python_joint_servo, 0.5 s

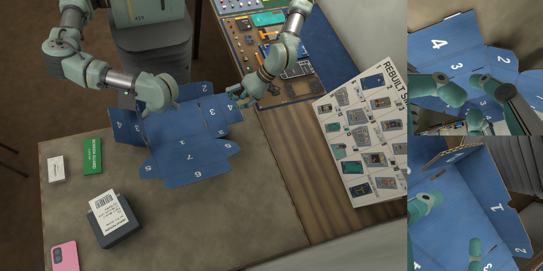R joints 104 15 -100 77 -98 124 77, 460 -53 940, -40 -2 -91, -49 85 20, 116, tips 0 -52 149, 84 48 139, -42 24 147. L joints 120 48 -125 94 -64 66 23, 535 211 938, 8 -50 -86, 97 23 -4, 9, tips 0 0 147, 16 -9 108, -16 -9 108. Torso joints 254. Base. Camera 963 -97 1769, -38 18 -91, 28 96 7
right.servo_j([1.822, 0.255, -1.739, 1.349, -1.707, 2.158, 1.352])
right.gripper.move(0.116)
right.move_thumb(0.000, -0.052, 0.149)
right.move_index(0.084, 0.048, 0.139)
right.move_middle(-0.042, 0.024, 0.147)
left.servo_j([2.096, 0.836, -2.188, 1.635, -1.124, 1.158, 0.407])
left.gripper.move(0.009)
left.move_thumb(0.000, 0.000, 0.147)
left.move_index(0.016, -0.009, 0.108)
left.move_middle(-0.016, -0.009, 0.108)
torso.move(0.254)
base.move(0.000, 0.000, 0.000)

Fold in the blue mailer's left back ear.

right.servo_j([1.712, 0.264, -1.746, 1.377, -1.743, 2.052, 1.416])
right.gripper.move(0.112)
right.move_thumb(0.000, -0.047, 0.147)
right.move_middle(-0.041, 0.024, 0.147)
left.servo_j([1.863, 0.786, -2.138, 1.367, -0.845, 1.019, 0.957])
left.move_middle(-0.017, -0.010, 0.109)
